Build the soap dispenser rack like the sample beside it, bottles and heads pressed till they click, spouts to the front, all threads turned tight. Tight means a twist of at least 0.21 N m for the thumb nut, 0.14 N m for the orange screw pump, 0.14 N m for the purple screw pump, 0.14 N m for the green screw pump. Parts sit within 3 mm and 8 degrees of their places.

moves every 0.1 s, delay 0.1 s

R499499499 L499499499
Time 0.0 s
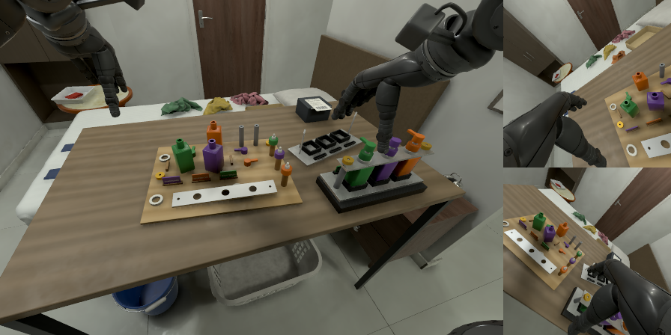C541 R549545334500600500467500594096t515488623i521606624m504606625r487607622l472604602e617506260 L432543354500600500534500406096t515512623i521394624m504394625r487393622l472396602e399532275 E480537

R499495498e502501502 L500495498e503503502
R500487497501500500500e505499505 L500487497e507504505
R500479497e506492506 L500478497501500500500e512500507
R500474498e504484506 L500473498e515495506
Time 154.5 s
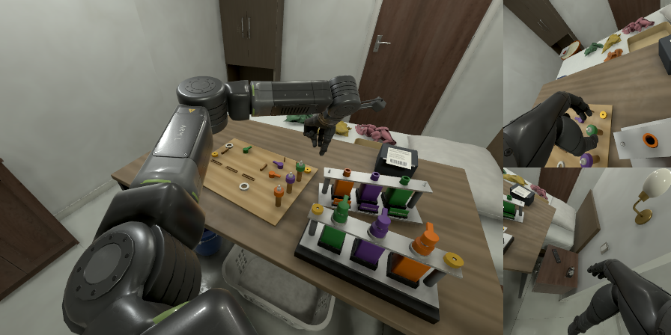C538 R619547212500600500582500558096t515488623i521606624m504606625r487607622l472604602e571512125 L548590393499600497503497400036t515479624i524427625m507428625r490460566l479461560e473538357 E554537

L450510525500490500500e464506499
L451510525500490500500
L451510525501490500500
L451512524501491500500
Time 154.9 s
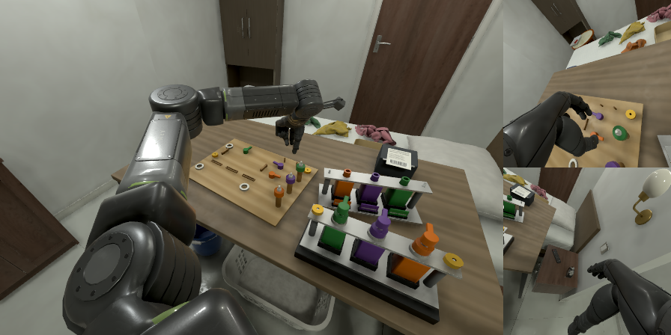C538 R619547212500600500582500558096t515488623i521606624m504606625r487607622l472604602e571512125 L531594402499600497516497401038t515479624i524427625m507427625r490460566l479461560e458542357 E554537

L452512524501491500500
L453512524501490500500
L453513524500490501500
L452514524500490501500
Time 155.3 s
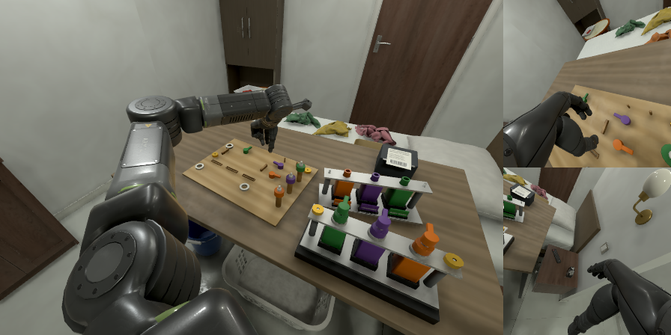C538 R619547212500600500582500558096t515488623i521606624m504606625r487607622l472604602e572512125 L508600413500600498531498405038t515479624i524427625m507427625r490460566l479461560e446546355 E554537

L452515524501490500500e480504495
L452515524501490500500
L453514524501490500500
L453516523501491500500
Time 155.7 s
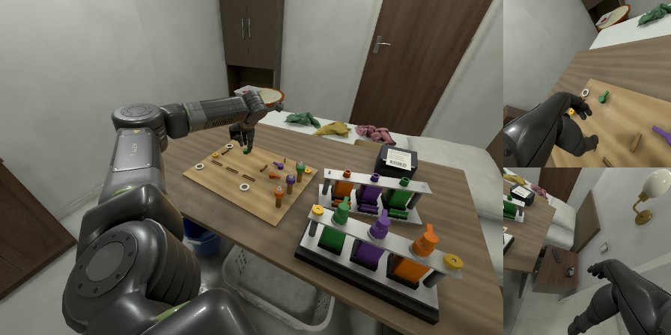C538 R619548212500600500582500558096t515488623i521606624m504606625r487607622l472604602e572512125 L489607424500600498544498410038t515479624i524427625m507427625r490460566l479461560e439549352 E554537

L454516524501491500500
L453517524501490500500
L456517523501490501500
L457517521501491501500
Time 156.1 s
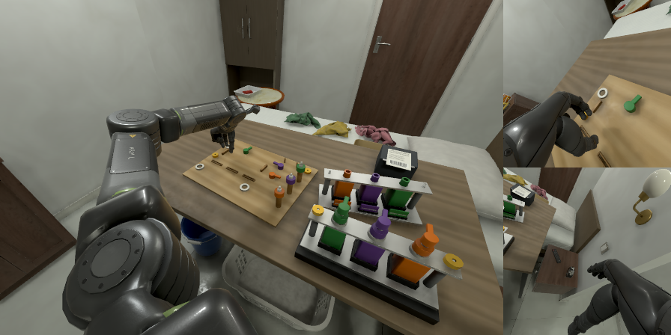C538 R619548212500600500582500558096t515488623i521606624m504606625r487607622l472604602e572512125 L469614434501600499556499417038t515479624i524427625m507427625r490460566l479461560e435551351 E554537

L465514518501493500500
L476511513501494500500
L487507507
L495502502
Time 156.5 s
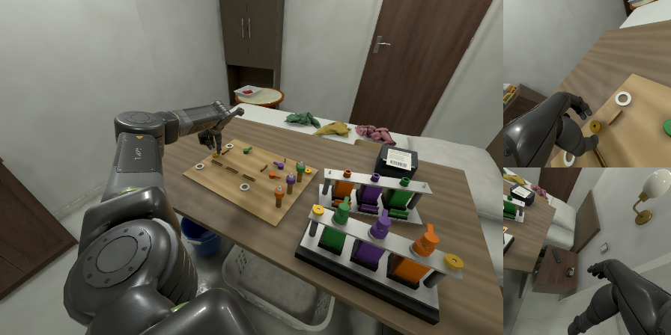C538 R619548212500600500582500558096t515488623i521606624m504606625r487607622l472604602e572512125 L456620440500600500564499423038t515479624i524427625m507427625r490460566l479461560e437553352 E554537

L499499500
hold
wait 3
L502499499
L504499499
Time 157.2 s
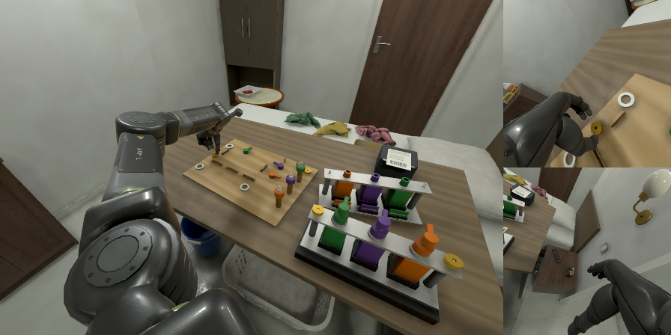C538 R619548212500600500582500558096t515488623i521606624m504606625r487607622l472604602e572512125 L455620441500600500564500423038t515479624i524427625m507427625r490460566l479461560e437553352 E554537

hold
hold
hold
L501502499500499500500
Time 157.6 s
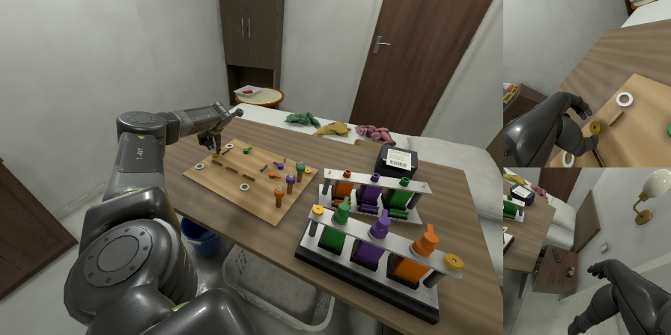C538 R619548212500600500582500558096t515488623i521606624m504606625r487607622l472604602e572512125 L456620441500600500564500423038t515479624i524427625m507427625r490460566l479461560e438553352 E554537

L501506498
L502511499
L502513499t500497500i500502500m500503500
L501510500t500496500i500504500m500504500
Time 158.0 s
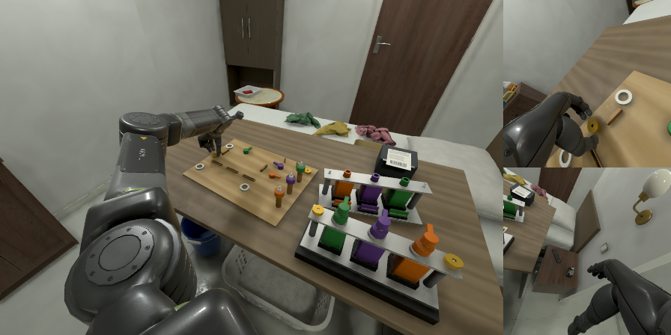C538 R619548212500600500582500558096t515488623i521606624m504606625r487607622l472604602e572512125 L456624441500600500565500424038t515479624i524427625m507427625r490460566l479461560e438554352 E554537

L500506500t500498500i500499500m500501500e504498502
Lt500494499i500502500m500502499r500500499l500500499
L501499499t500499500m500501500r499500500
Lt500498500i500501500m500502500r499500500
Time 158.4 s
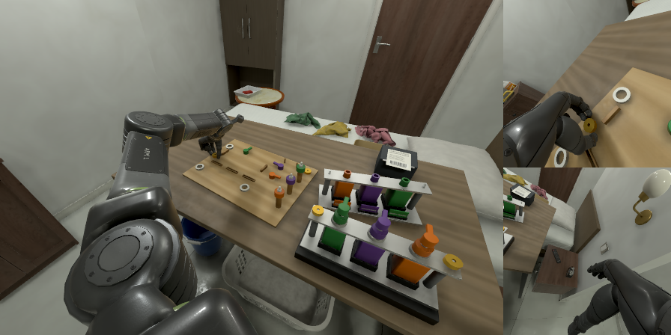C538 R619548213500600500582500558096t515488623i521606624m504606625r487607622l472604602e572512125 L456627441500600500565500424030t515474624i524429625m507430625r490460565l478461560e440554353 E554537

Lt500495499i500503499m500504499r500500498l501500498
Lt500497500i500504500m500504500r500500501l501500500
Lt500497500m500504500
Lt500503501i500503501m500499501
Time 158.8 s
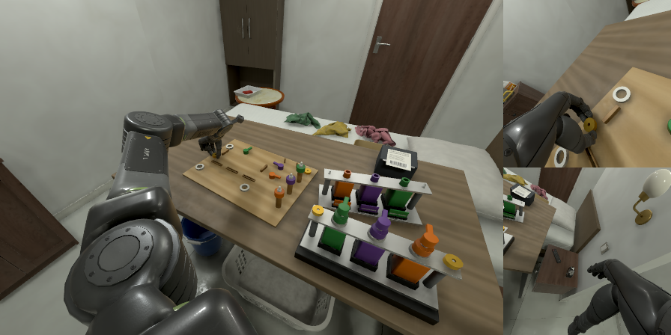C538 R619548213500600500582500558096t515488623i521606624m504606625r487607622l472604602e572512125 L456627440500600500565500424024t515472624i524433625m507433625r490460565l479461559e440554353 E554537

Li500504500
Li500505500
Li500505500
Lt500497500i500501500m500502500
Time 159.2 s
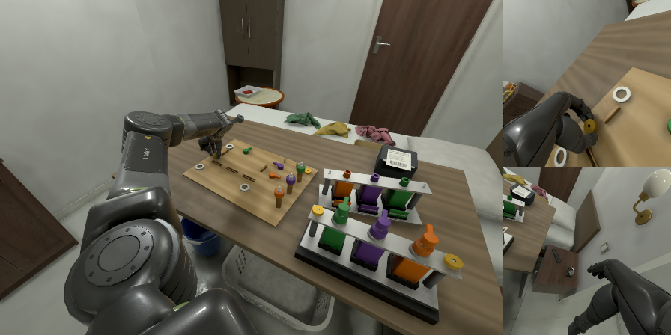C538 R619548213500600500582500558096t515488623i521606624m504606625r487607622l472604602e572512125 L456627440500600500565500424025t515474625i524437626m507432626r490460566l479461559e440554353 E554537

Lt500492499i499501499m500504499r500500498l500500499
Lt500493499r500500497l500500497
Lt501494499i499504499m500503499
Lt501494499i500505499m500504499r500500497l501500497
